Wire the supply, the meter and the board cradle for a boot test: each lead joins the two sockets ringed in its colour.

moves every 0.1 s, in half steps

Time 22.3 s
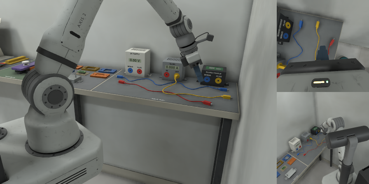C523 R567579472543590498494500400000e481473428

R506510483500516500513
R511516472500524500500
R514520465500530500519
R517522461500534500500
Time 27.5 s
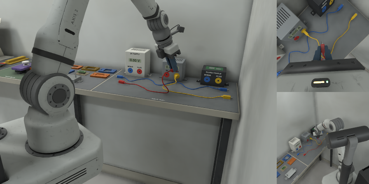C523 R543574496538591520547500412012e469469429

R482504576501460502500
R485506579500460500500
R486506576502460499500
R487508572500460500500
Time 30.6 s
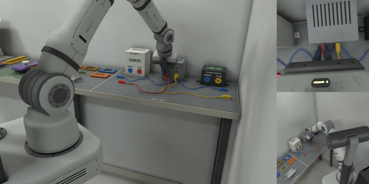C523 R540591529514591538593501464012e482484449

hold
R505500513
R503500507
R501500502
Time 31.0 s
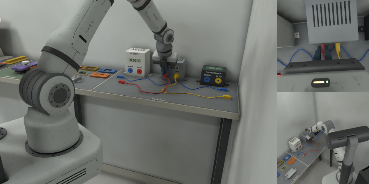C523 R540591529515591539593500464012e482484449

R499500498
R499500496
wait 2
R500498500500500500500
hold
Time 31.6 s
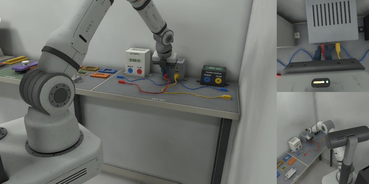C523 R540591529515590540593500464012e482483448

hold
hold
R500498500500500500514
hold
hold
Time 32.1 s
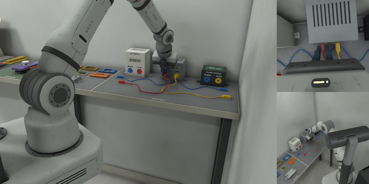C523 R540591529515591540593500464021e482484449

R499500498
hold
hold
R499494498500502500500
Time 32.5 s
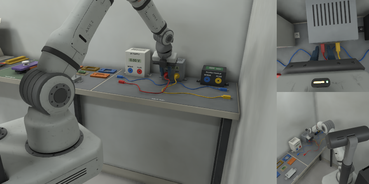C523 R540591529515591540593500464026e482483448

R497484493498510501500
R497472486496518501500
R495464482496524501500
R497460482494526502500
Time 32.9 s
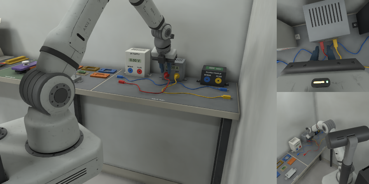C523 R539585526519591536588500452026e479481446

R507462480494530502500
R528464478494532502500
R551472472495534504500
R571478466496536506500
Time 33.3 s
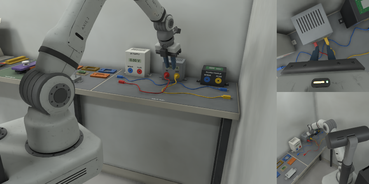C523 R546579521524593527575500433026e478479444

R581484465496538506500
R581486466495538504500
R580490467495538504500
R579496465495538504500
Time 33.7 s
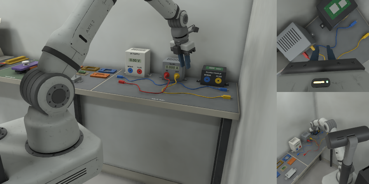C523 R562576514527595517554500416026e485483444

R581502465496540506500
R579508465498540505500
R577514466498538505500
R577516466498538505500
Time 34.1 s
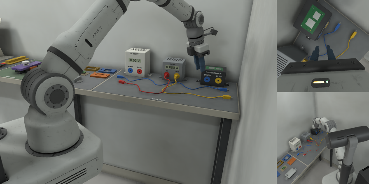C523 R578578507526596508529500404026e495490446

R577520466498538505500
R577524466498538507500
R577526466500538506500
R572526470500534504500
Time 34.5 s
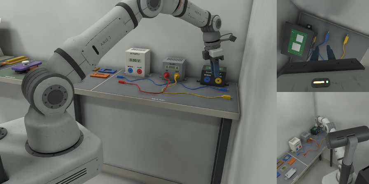C523 R594583501522597501502500400026e506503448

R559522475500528504500
R540516482499520503500
R520508490
hold
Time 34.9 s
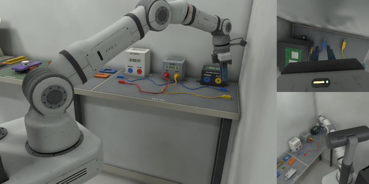C523 R602586498520598498491500400026e513513448

hold
hold
hold
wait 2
R502506499500508500500
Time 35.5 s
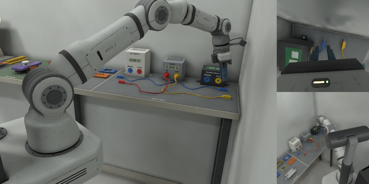C523 R601586498521598498491500400026e513513448

R502514499500518500500
R501522497500526500500
R501524497500528500500
R501530497500526500500
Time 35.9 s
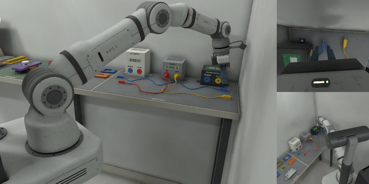C523 R602590497520598495475500403026e514516449

R501538497500522500500
R501538497500514500500
R499534498
R500520500
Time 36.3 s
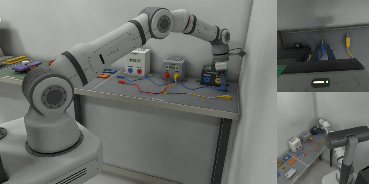C523 R602597497519598492465500406026e516520451

hold
R500500500
R500500500502500499474
hold
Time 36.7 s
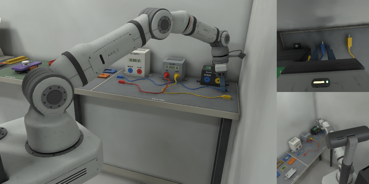C523 R602598497520598493465500406026e516520451

R500498500500500500500
hold
hold
hold
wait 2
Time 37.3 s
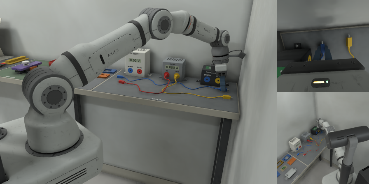C523 R602598497520598493465500406012e516520451

R499482498500490500500
R499462496500482500500
R498442494500472500500
R496436495500468500500
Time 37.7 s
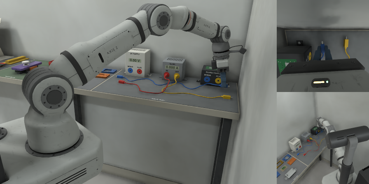C523 R602592497520598495476500403012e514516449

R492438497500464500500
R487446499500462500500
R481462505501462502500
R476474509501462502500
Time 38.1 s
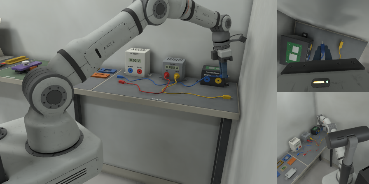C523 R600582496521598500499500400012e511507446

R470484512500460500500
R466488513500460500500
R465490514500460500500
R467490515500460500500
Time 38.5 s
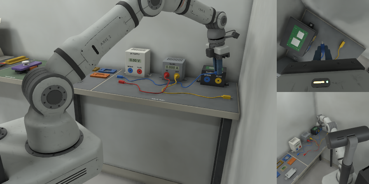C523 R593578499520598506530500405012e507501445

R466490513500460500500
R466492513501460502500
R473496513501462502500
R481502512500466500500
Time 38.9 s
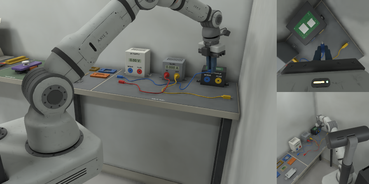C523 R587577501517598511553500415012e503496444

R488508509500470500500
R494512507500472500500
R498512505500474500500
R500512506500474500500
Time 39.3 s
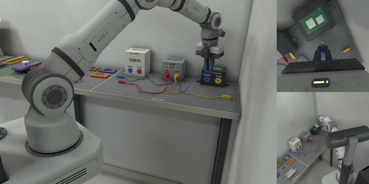C523 R585579503514598515571500430012e503497444

R500512506500474500500
R500514504502474499500
R498514505502474499500
R498514505500474500500
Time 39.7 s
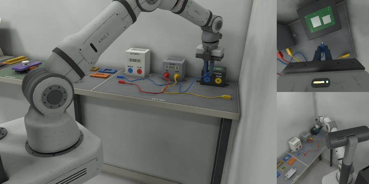C523 R585582505512598518583500444012e505498444

R498514507500474500500
R498514507500476500500
R498510505500478500500
R498508505500480500500
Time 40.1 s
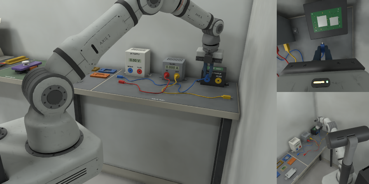C523 R585584506509598519591500458012e506500445

hold
R500502500500496500500
hold
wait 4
R501510502
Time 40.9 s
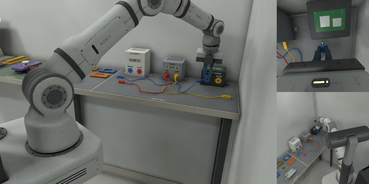C523 R585585506507598519593500464012e507501445

R501522504
R500530504
R500528504
R502518506
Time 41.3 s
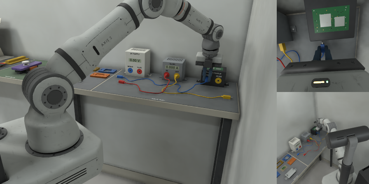C523 R585591507507598519593500464012e508503446

R503508507
R504502511
R505500513
R506500515
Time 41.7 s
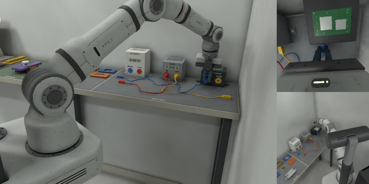C523 R585592509507598519593500464012e509506447

R507498519
R508500521
R509500522
R507500519
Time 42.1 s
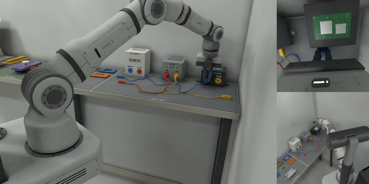C523 R586592511507598518593500464012e510509449

hold
hold
R505500513
R503500507
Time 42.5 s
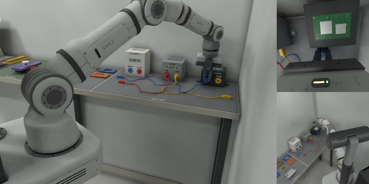C523 R586592511506598518593500464012e510509449

R501500502
R499500498
R499500496
hold
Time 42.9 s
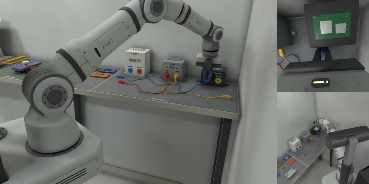C523 R586592511508598520593500464012e509507448

hold
R499498496498500501514
hold
hold
hold
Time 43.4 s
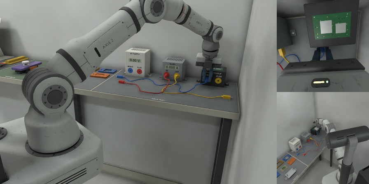C523 R586592510507598519593500464021e509507448

hold
hold
R499498498
R498488494502508499500
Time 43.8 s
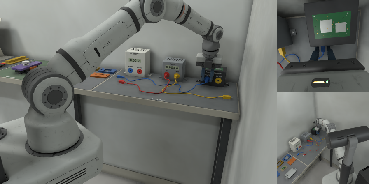C523 R586591510507598519593500464026e509507448

R496476491504516499500
R495462487504522499500
R496460484504526499500
R497462482506530498500
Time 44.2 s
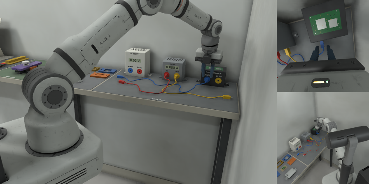C523 R585585507512597520586500449026e506501445

R500466477505532496500
R507472469505534496500
R514482465505536496500
R515488462505538496500
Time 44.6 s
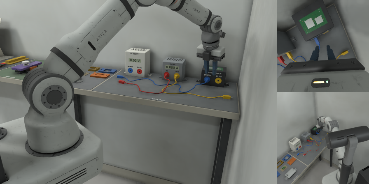C523 R587580501520596520571500429026e503494441

R515490462502538495500
R517492461502538495500
R516498459502538495500
R515502460504538494500
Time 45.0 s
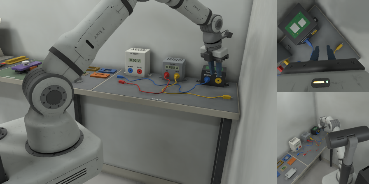C523 R590579493528595516549500413026e501490438

R515502462503538492500
R516508464502538493500
R516512464502538495500
R516514464502538493500
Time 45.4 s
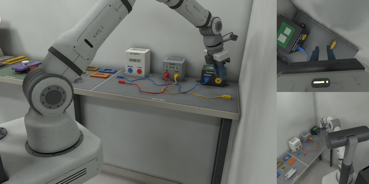C523 R594581486535593509524501403026e500489436

R515514462500538494500
R515516462500540494500
R514518465500538494500
R512516470500532494500
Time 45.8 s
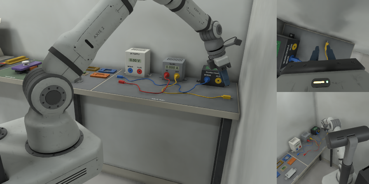C523 R596583479540591500501500400026e501489436

R508512477500524496500
R503506486
hold
R500500500
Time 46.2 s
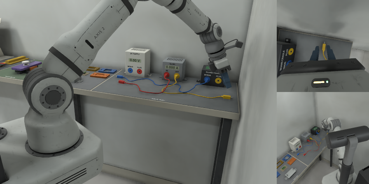C523 R597585476542591496490501400026e502490436

hold
hold
hold
hold
R499506498500508500500
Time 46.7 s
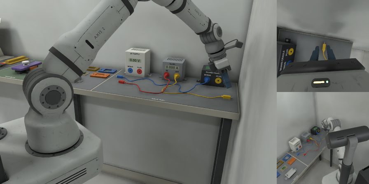C523 R598585476542591496490500401026e502490436

R501514497500516500500
R501522497498522501500
R503528497497524499500
R500534496500520500500
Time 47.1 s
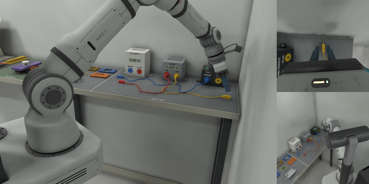C523 R598590475541591489475500403026e504493438

R500538496500514500500
R500538496500508500500
R500532500
R498518501
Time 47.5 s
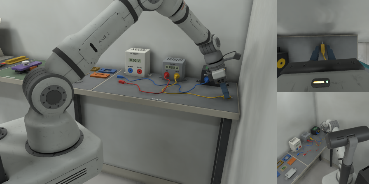C523 R598597475540591487470500405026e506497440

hold
hold
R500498500500500500474
hold
hold
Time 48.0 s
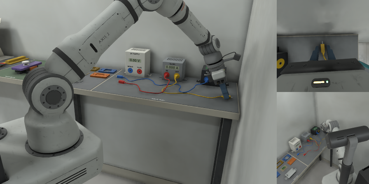C523 R598598475540591487470500405026e506497440

hold
hold
hold
hold
hold
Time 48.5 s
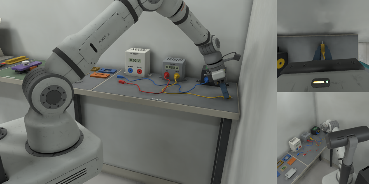C523 R598598475540591487470500405012e506497440

R500482500500490500500
R500460500500480500500
R500440500500472500500
R501436502500468500500
